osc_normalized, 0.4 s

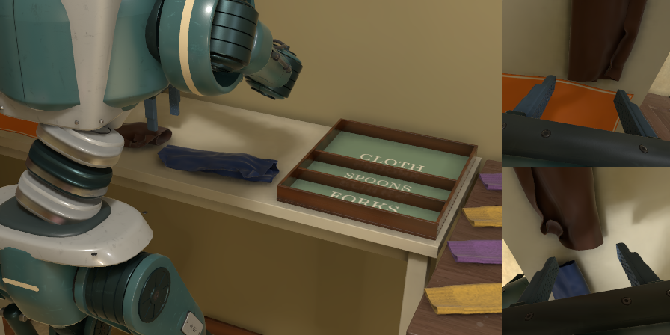R 417 72 62, 1 -1 -100, 100 -6 1, 79. L 418 312 60, -1 0 -100, -100 6 1, 80. Base. Camera -886 -650 719, 82 33 -46, 38 -93 1

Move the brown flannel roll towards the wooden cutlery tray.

[0.016, 0.018, -0.078, -0.061, 0.007, 0.016, -0.39, 0.025, 0.002, -0.080, 0.068, -0.013, 0.033, -0.33, 0.000, 0.000, 0.000]
